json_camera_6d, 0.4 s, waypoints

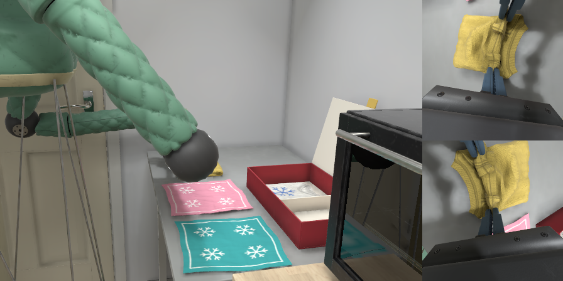R -79 106 1399, 43 76 49, 86 -51 5, 4. L -104 75 1512, 52 86 1, -85 52 -5, 2. Base. Camera 506, 1 -97 -26
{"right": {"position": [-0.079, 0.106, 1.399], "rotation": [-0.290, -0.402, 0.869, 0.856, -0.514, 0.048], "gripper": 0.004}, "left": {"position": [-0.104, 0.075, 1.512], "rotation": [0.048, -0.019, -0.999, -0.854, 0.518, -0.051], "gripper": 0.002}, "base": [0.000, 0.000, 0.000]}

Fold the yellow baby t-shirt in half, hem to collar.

{"right": {"position": [-0.082, 0.107, 1.399], "rotation": [-0.289, -0.401, 0.869, 0.859, -0.510, 0.050], "gripper": 0.004}, "left": {"position": [-0.108, 0.076, 1.511], "rotation": [0.050, -0.020, -0.999, -0.856, 0.514, -0.053], "gripper": 0.003}, "base": [0.000, 0.000, 0.000]}
